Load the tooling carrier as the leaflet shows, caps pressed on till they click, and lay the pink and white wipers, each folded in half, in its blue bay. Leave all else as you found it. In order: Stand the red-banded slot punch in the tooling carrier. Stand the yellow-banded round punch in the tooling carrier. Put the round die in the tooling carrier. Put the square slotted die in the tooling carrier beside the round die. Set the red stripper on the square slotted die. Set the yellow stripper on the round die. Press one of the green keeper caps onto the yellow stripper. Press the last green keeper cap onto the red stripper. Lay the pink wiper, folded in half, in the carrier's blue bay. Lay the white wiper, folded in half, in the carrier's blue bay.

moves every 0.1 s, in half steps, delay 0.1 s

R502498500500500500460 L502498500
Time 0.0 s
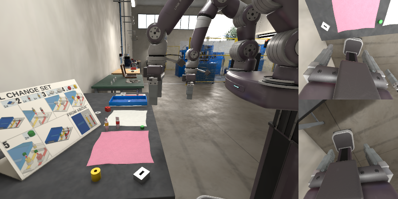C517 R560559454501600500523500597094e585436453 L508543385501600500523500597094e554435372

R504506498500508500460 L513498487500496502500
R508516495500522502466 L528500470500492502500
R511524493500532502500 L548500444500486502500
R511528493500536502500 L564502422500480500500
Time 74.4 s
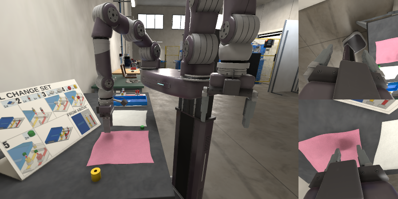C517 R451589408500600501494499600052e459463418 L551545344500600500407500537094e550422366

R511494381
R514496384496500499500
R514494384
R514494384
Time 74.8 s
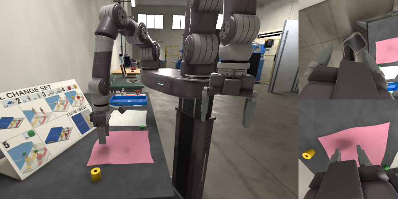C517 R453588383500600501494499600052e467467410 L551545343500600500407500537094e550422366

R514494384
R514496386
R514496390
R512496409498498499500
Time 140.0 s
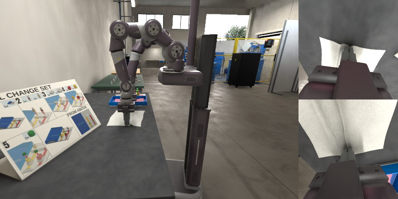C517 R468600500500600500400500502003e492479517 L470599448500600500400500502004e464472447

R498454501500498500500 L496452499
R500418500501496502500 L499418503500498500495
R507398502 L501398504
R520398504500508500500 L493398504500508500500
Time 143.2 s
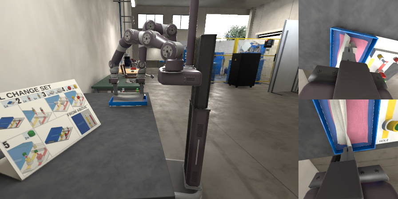C517 R487580545500600500493500600003e499455548 L435579542501600499493501600002e474478510

R497554562 L496556560
R497542549e522550543 L497546549e503556516
R496530535 L496530535
R499514517 L499516517
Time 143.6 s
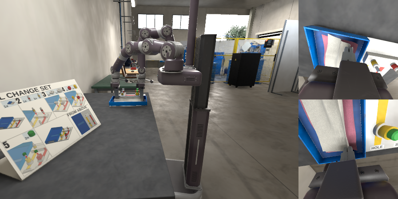C517 R486591557500600500493500600003e499465556 L434590553501600499493501600002e475493515

hold
L499500498
hold
hold
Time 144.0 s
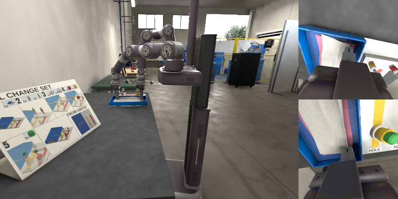C517 R486592558499600500493500600003e498465557 L434591555501600500493500600002e475495516

R503498503500500500527 L501498502501502502528
R502496506e506500506 L501496504
R501490504 L501490504500500500500
R502482499 L502482499
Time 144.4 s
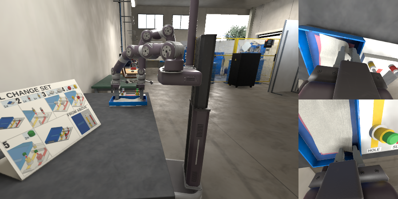C517 R486592559500600500493500600030e500465558 L434591556500600500493500600030e476495516

R501464491 L501464491
R502450480 L504450480
R504434461 L504432461
R506426441 L507426443
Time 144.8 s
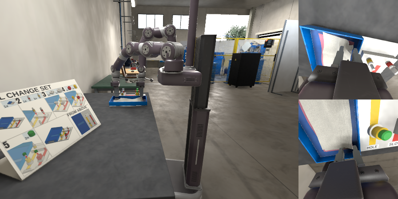C517 R487584557499600500493500600030e504456555 L434583554500600500493500600030e475483514

R507430424 L508430426
R508442413 L508440413
R508450407497500499500 L506448408
R508452407 L506450408
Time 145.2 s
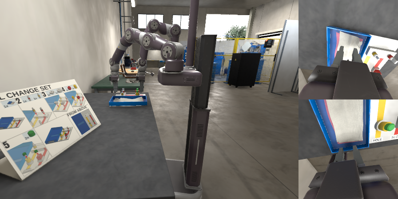C517 R488570542499600501493499600030e513446545 L435570538500600501493499600030e475464505

R508456413 L509456415
R507462424 L508462426
R507472443e504482473 L508474445e499478477
R505482463 L504482465
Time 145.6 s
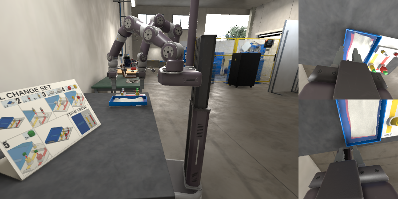C517 R489562525499600501493499600030e517441538 L436561522500600501493499600030e476453496

R503492482 L503490482
hold
hold
hold
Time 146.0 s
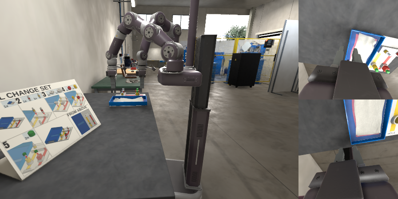C517 R489560522500600500493500600030e517440537 L436560519500600500493500600030e477451494

hold
R501500497
R501500496 L501498497
hold
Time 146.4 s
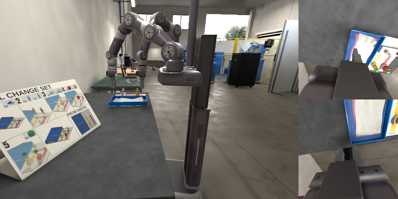C517 R489560522500600500493500600030e517441537 L436560519500600500493500600030e477451494

hold
L502500499
hold
hold
hold
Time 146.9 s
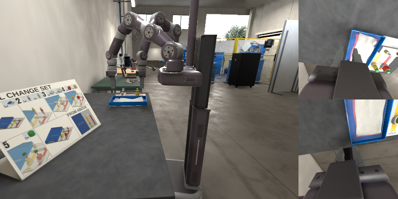C517 R489560522500600500493500600030e517440537 L436560518500600500493500600030e477452494

hold
hold
hold
hold
